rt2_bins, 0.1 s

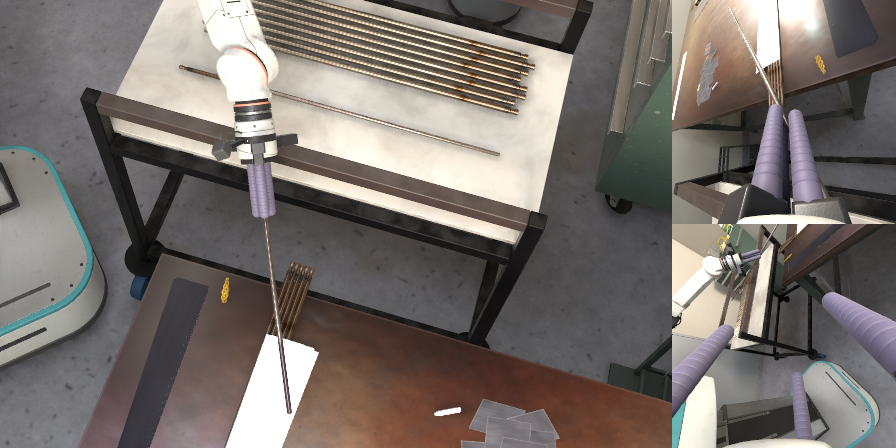R 414 -81 994, 17 89 -43, 97 -22 -8, 116. L 552 533 903, 75 -27 -60, -58 -71 -40, 11. Camera 1229 244 2278, -39 25 -89, 47 88 4

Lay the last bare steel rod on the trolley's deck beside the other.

0 128 128 128 128 128 128 0 118 139 128 128 128 142 255
